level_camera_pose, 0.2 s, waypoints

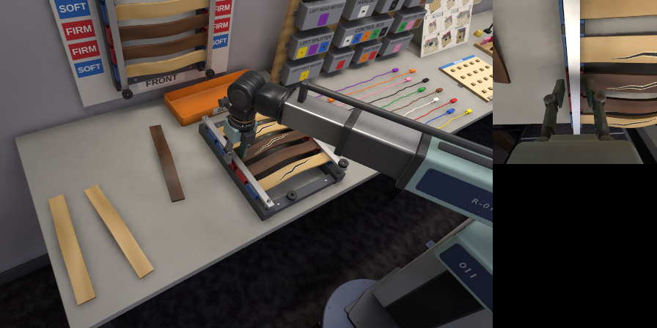R 67 684 590, 0 100 0, 84 0 55, 36. Base. Camera 1517, 11 77 63, 99 -14 0
R517671398500600500584500555036 B500500500

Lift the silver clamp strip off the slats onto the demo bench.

R517671397500600500584500555000
